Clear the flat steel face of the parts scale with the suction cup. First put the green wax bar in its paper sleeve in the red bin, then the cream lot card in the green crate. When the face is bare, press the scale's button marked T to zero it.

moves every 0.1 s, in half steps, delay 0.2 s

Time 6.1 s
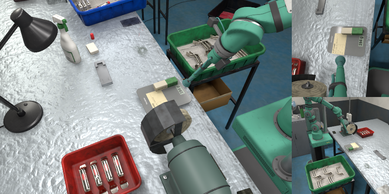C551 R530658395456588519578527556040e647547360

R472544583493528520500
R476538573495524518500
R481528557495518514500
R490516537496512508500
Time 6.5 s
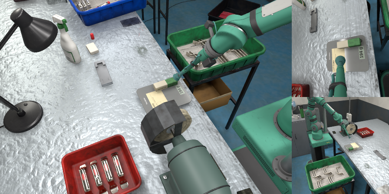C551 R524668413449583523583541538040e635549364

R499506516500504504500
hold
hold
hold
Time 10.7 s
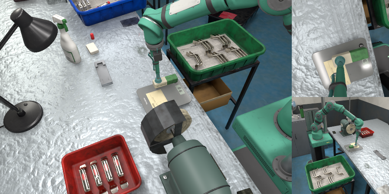C551 R506684421506600503599493515000e582567385

R478486467500538502500
R478486467500538502500
R476486467500536502500
R476486467500536500500
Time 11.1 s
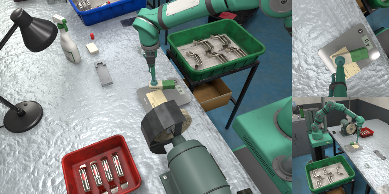C551 R501681413505600502599495486000e581567382

R476486469500538500500
R476486469500538502500
R478486467500536502500
R478484467500536502500
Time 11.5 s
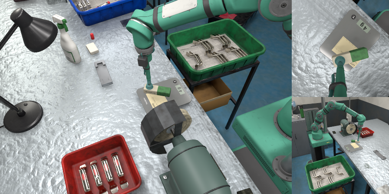C551 R496678406505600502591496459000e579568379

R476484467500536502500
R478486469500538502500
R478486467500538502500
R476486467500536502500
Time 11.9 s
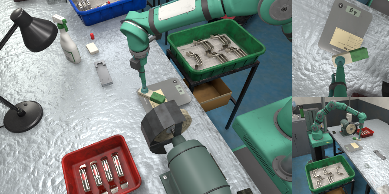C551 R491675398503600501576498435000e577569376

R476486467498536502500
R478488469498536502500
R483488477498530500500
R487490483498520500500
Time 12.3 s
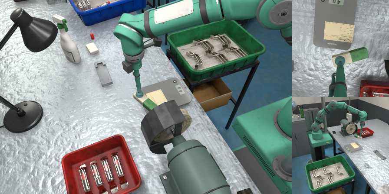C551 R486672391502600501554500416000e575569373

R494494492498510500500
R500498498500504500500
R500498502
hold
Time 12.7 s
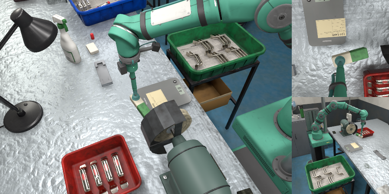C551 R484671387502600500543500410000e574570372

hold
hold
R500500502
R500500504
hold
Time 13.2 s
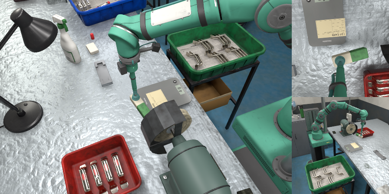C551 R484671387501600501543500410000e574570372

R500498502
hold
hold
R494498492498510500500
R487498483498520502500
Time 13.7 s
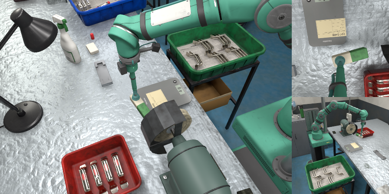C551 R483671387501600501543500410000e574570372

R481498475500528502500
R478498469500534502500
R476498467498538500500
R476498467496538502500
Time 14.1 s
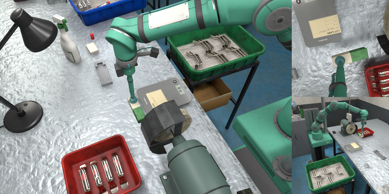C551 R480671382500600501523501403000e572572370

R476498465496538502500
R478498467498538502500
R476498467498536502500
R476498467498536502500
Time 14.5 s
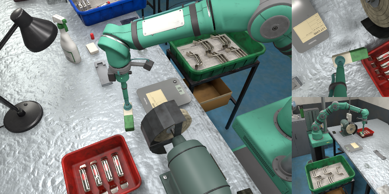C551 R475671374499600500494500400000e569575367

R476498467498538502500
R476498467496538502500
R478498467496536502500
R478498467496536502500
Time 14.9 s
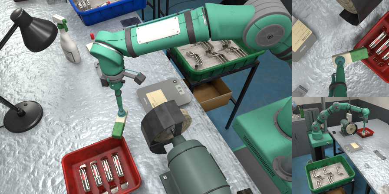C551 R469671366498600499466499406000e565578364

R476500467496538502500
R476498467496538502500
R476496467496536502500
R476496467496536502500
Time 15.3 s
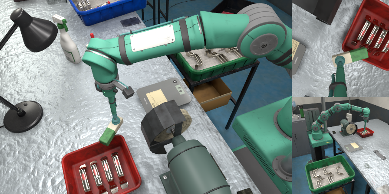C551 R464672359497600498440497420000e562582361

R476498467496538502500
R476498467496538502500
R476500467496538502500
R476500467496536502500
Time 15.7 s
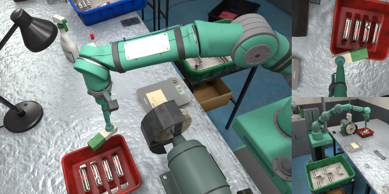C551 R459671351495600498420495440000e558586358

R476504467496536502500
R478514469496534502500
R485544481498524500500
R492570492498512500500
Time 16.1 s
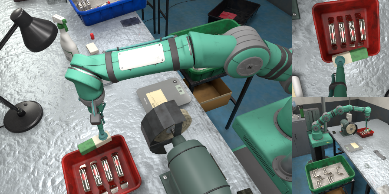C551 R454673343494600497407493465000e554592355

R498578498
R500564500
R500548500500500502500
R500536502502500502530
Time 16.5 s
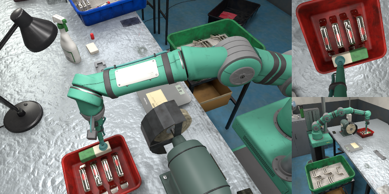C551 R453689342494600497405493470000e552598354

R500520502
R500506502
hold
hold
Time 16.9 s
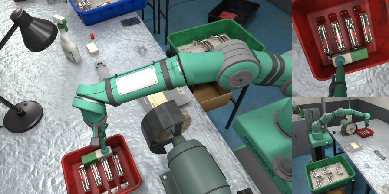C551 R453695342494600498405493470040e552599353

hold
hold
hold
hold
hold
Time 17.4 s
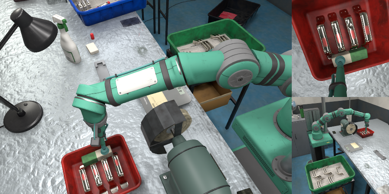C551 R453695342493600498405493470040e552598353

R504496498
hold
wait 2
R502474502
R502446502
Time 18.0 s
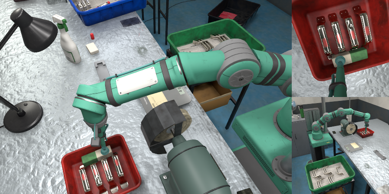C551 R453694342493600498405493470040e552598353

R508422510500504502500
R519420519500510504500
R528444531502514508500
R536480538502516510500
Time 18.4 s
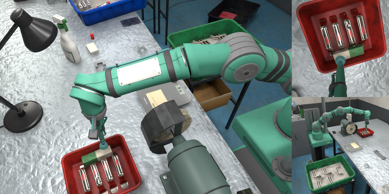C551 R455680344492600498404491473040e557590354

R538496542502518510500
R540496546503520512500
R545498550501522514500
R549498556501524514500
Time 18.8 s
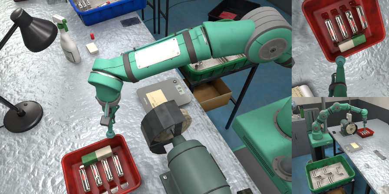C551 R462678353483599501402483486040e569577358

R553500559501526516500
R555502561501526518500
R557500565501528518500
R557500565499528518500
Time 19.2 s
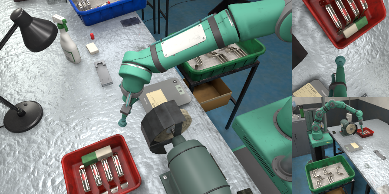C551 R474678366471595506405471505040e584566362

R557500565497528518500e569468515
R559498565497528520500e567472513
R557498565497526520500e565478511
R557500565495526520500e563484509
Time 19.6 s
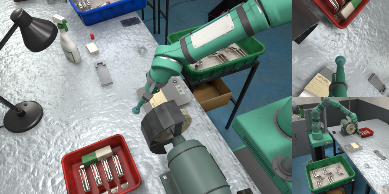C551 R486679381458590511414457526040e600559365

R557500565495526520500e558486507
R555500561495524520500e554492505
R542500548495518516500
R530500533497512510500
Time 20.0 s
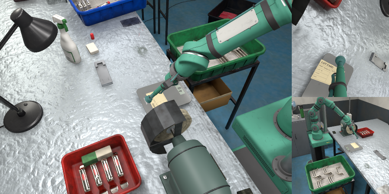C551 R498679395447583516428446543040e613556367

R515498517
R504498508500502500500
hold
hold
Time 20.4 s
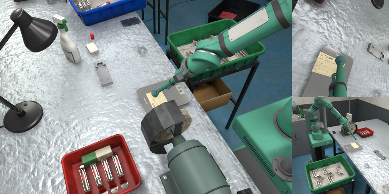C551 R502679399444581518433443548040e617556368

hold
R504504504498500492500
R508514508495500482500
R508522510491500472500
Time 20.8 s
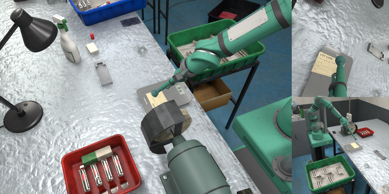C551 R502680399446582517432445549040e616556368

R510526509488500467500
R511526511488500465500
R513526511488500465500
R513528513488500465500
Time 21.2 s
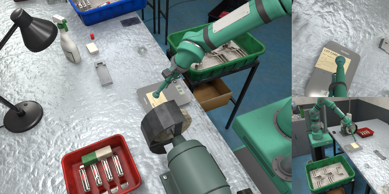C551 R504686401467594510421467552040e604557372

R513528513488500465500
R511534511490500468500
R510540507493500474500
R506540504495500484500
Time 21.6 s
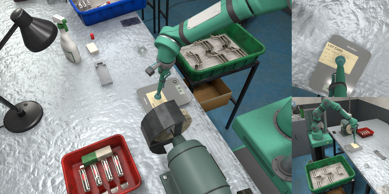C551 R506693404493600502416493554040e589564378

R504534502498500494500
R504518502
hold
R502500500
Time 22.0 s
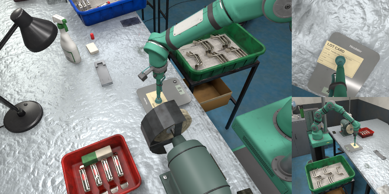C551 R507700405500600500416500554040e583569380

R502500500500500500460
hold
hold
hold
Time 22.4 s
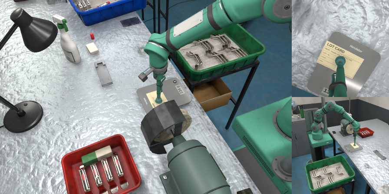C551 R507700405500600500416500554040e583569380

hold
hold
hold
hold
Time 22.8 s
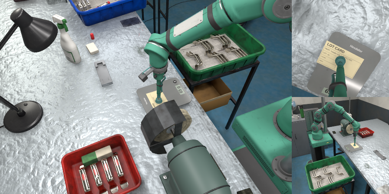C551 R507700405500600500416500554000e583569380

R502472502502502502500
R504446508502504506500
R509440522507508516500
R516450537511514523500
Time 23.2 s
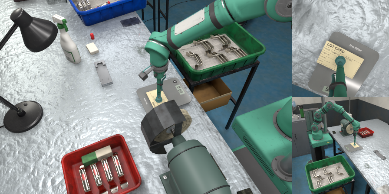C551 R507695405498600501416498555000e586566379

R520458543513516527500
R518464543513516529500
R518468543511516529500
R516468543511516529500
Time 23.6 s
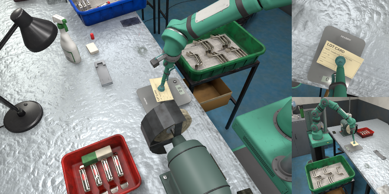C551 R511685414478597511426476563000e602558376

R516470543512514531500
R516472541509514530500
R514474535507512526500
R511482527505508518500
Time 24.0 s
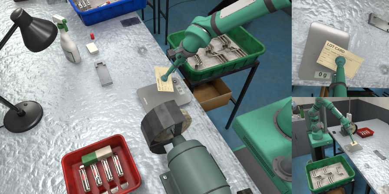C551 R514679423458588522441456568000e616555373

R507490514504504510500
R502498506502502502500
hold
hold
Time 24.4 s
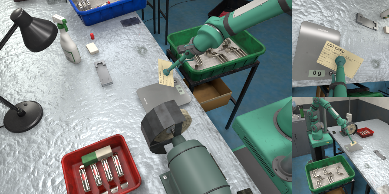C551 R516676427452584526448449569000e620554372

R500498500
hold
R505498512498504502500
R511498529496512504500
R518498547496520508500
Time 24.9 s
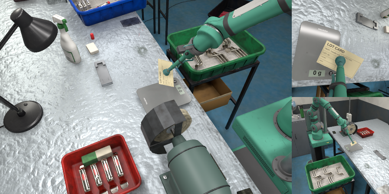C551 R516676428452584526449449570000e620554372

R525498565497528510500
R530498575497532512500
R530496579497534512500
R532496579495534512500
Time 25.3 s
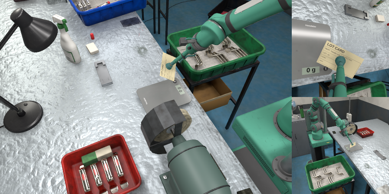C551 R521676440451581532467449580000e621555374

R532498581495534514500
R534500584493532512500
R536504588488532509500
R537508592484532507500
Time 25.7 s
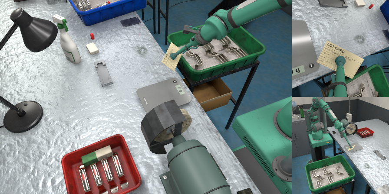C551 R527676457453578540494452587000e620556378

R539512592482530503500
R539516590478528497500
R534518588476526493500
R532520583476524491500
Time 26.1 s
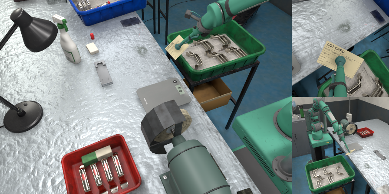C551 R535678477460583538515465593000e616559389

R532520577475520489500
R530518573477518487500
R527518567479518487500
R525518563481518487500
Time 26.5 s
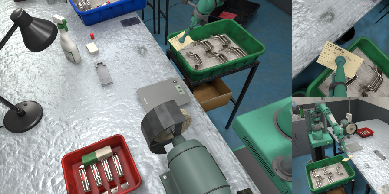C551 R542683495472593526528482594000e610565405

R523516561483518487500
R523514557483516487500
R523514555483516489500
R521514553485516489500
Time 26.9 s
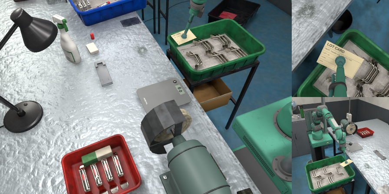C551 R547687508485598515539492592000e604576420

R521514551487514489500
R518520547487514489500
R518536541489512489500
R516550537492510490500
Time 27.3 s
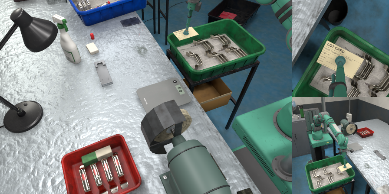C551 R551691520495600505549499587000e600590434

R509560524496508494500
R504572508
R502576500
R500578498
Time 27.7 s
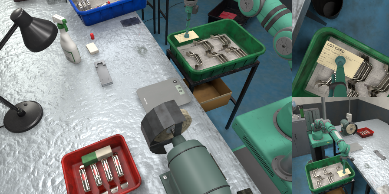C551 R553705525500600500554500584000e597605442

R500572498
R500562500
R502548500
R500534500500500500530
